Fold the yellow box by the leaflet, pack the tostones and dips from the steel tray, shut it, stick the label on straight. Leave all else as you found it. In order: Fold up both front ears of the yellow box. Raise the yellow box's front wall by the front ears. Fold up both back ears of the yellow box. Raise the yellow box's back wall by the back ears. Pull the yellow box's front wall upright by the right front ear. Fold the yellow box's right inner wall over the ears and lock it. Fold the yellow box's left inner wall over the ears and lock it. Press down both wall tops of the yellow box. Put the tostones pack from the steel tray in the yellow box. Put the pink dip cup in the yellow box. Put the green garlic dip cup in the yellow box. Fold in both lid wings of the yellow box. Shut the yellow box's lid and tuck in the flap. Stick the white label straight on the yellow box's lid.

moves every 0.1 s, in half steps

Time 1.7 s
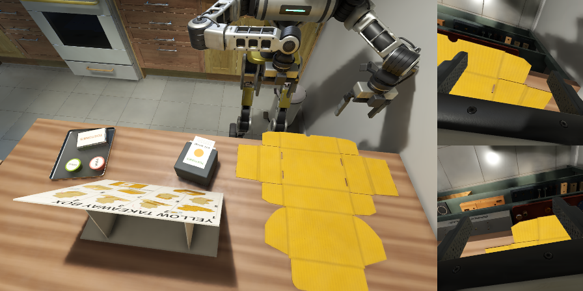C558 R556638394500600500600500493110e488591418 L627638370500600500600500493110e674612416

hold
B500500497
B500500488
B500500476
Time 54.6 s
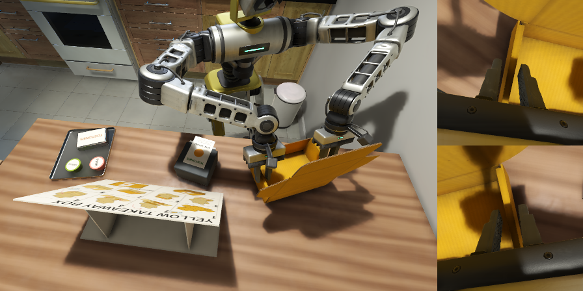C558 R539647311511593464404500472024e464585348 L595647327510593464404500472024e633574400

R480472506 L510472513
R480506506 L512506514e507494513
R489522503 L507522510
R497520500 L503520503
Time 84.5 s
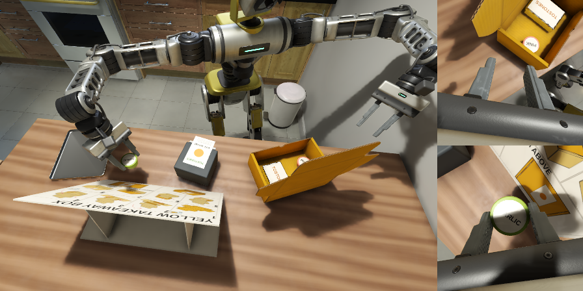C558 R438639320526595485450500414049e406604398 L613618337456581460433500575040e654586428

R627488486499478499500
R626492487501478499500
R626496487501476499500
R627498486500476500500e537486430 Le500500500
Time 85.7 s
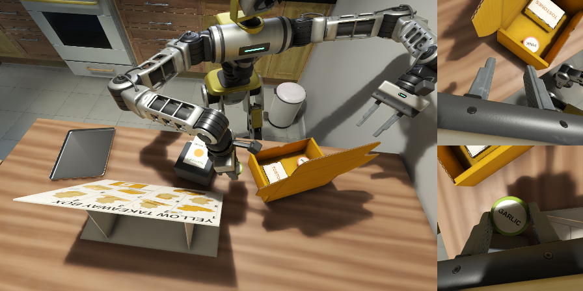C558 R520638314530595500499500400049e440598354 L613618337456581460433500575040e654585428

R625500509500478500500e594492457
R623500513500480497500e600494462
R623502518500480497500
R624502521500480500500
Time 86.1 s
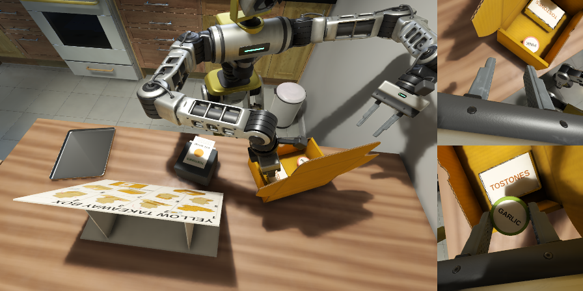C558 R547638318530595505514501401049e462596346 L613618337456581460433500575040e654586428

R624502524500480500500
R619506526499480499500
R598528522499484499500
R570556514499488499500
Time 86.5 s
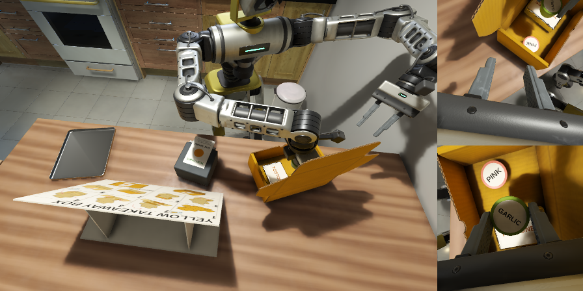C558 R570642322529595509527500404049e485597344 L613618337456581460433500575040e654586428

R537588505
R511604500
R500584500
R497550500
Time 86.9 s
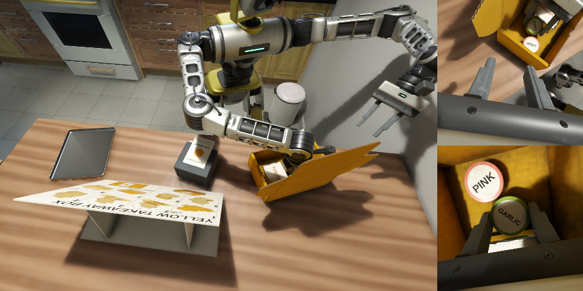C558 R573661323530595509529500404049e489607344 L613618337456581460433500575040e654586428

R499520501
hold
R499500499
hold
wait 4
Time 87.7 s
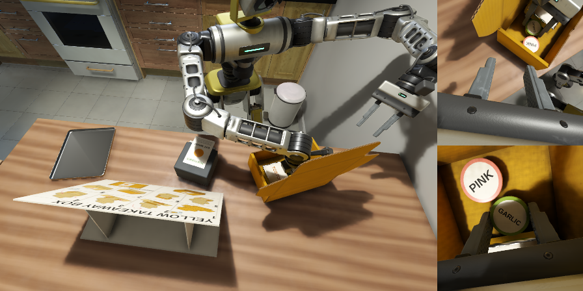C558 R573663323530595509529500404049e489608344 L613618337456581460433500575040e654586428

R500500500500500500510
hold
hold
hold
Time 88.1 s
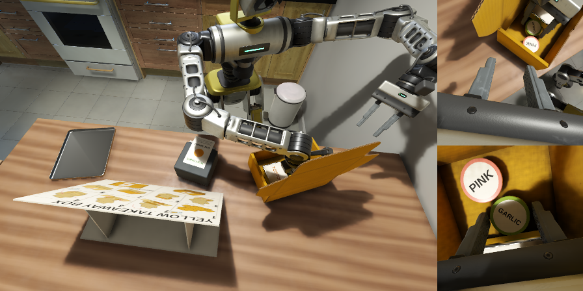C558 R573663323530595509529500404059e489608344 L613618337456581460433500575040e654586428

R500472500
R500422500
R494390497
R482392496500504497500
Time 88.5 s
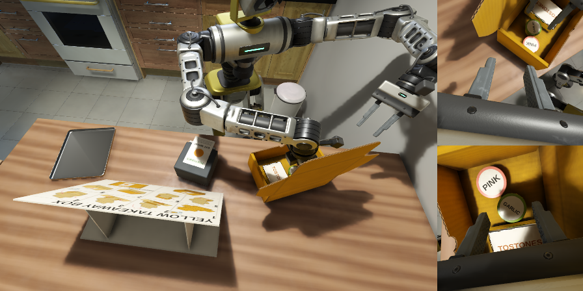C558 R572646322530595509528500404059e489601344 L613618337456581460433500575040e654586428

R455412490501512493497
R420436479501518487500
R399450473502522483497e380490504
R392456471502524480500e376494514
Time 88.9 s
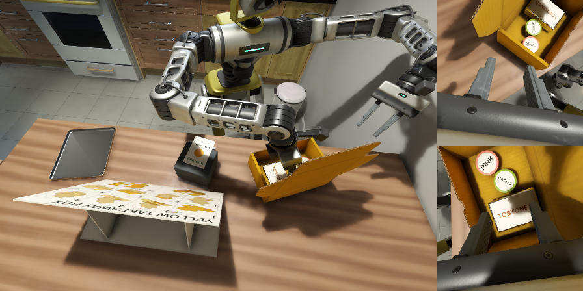C558 R554632318541591504514498401053e471596344 L613617337456581460433500575040e654586428

R393456473502526480497
R392456471502524483500
R393456470502524483497
R395458468502524483500
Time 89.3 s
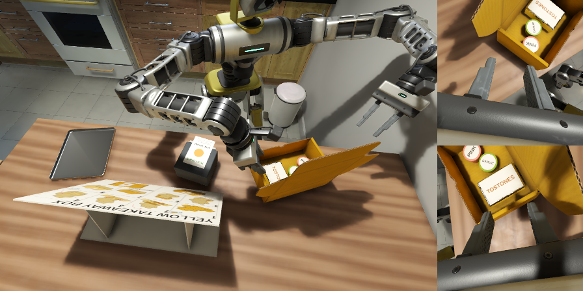C558 R531622312553585496495499400047e447597351 L613618337456581460433500575040e654586428

R417464462503512486497 L504498484503510497500
R452472449503490494500 L515496456507530496500
R482482441503474503497 L518496437507542496500
R500490448502470504500 L516498446506536497500
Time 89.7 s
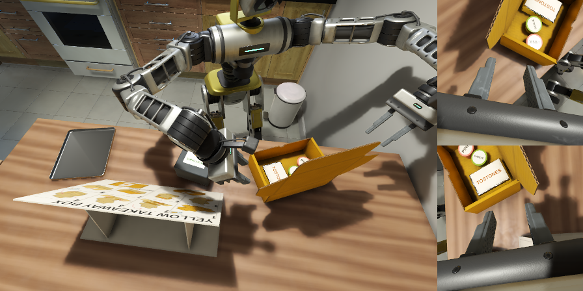C558 R521617301556583503504501400041e445597352 L615617327451583474451498587040e648585415

R508494460502472504500 L510496463503526497500
R511496466502474504500 L511494471500520497500
R512496464500476506500 L509496470500520497500
R512496462500476506500 L511498469503520497500
